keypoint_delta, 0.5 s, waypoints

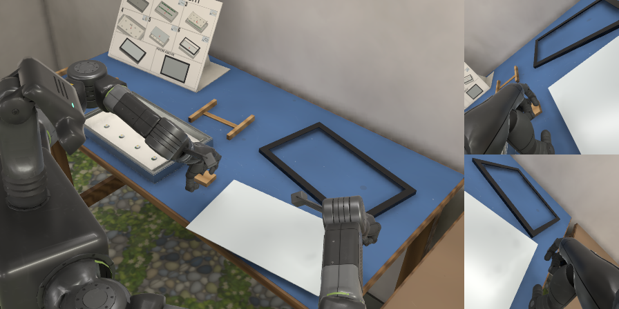R 249 892 785, 0 100 0, 56 0 83, 30, tips 16 16 107, 16 79 107, 6 44 74, -10 40 66, -21 40 59. L -69 892 999, 0 100 0, -56 0 -83, 30, tips 16 -15 107, 16 -79 108, 7 -43 74, -10 -41 66, -22 -39 60. Base. Camera 971, 0 63 78, 100 0 0

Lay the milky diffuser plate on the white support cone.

R505558498498499496503499504t499500500i500500500m500500499r500500500l500500500 L503557497498501496503501504t501501500i500500500m500500500r500501499l500500499 B500500500
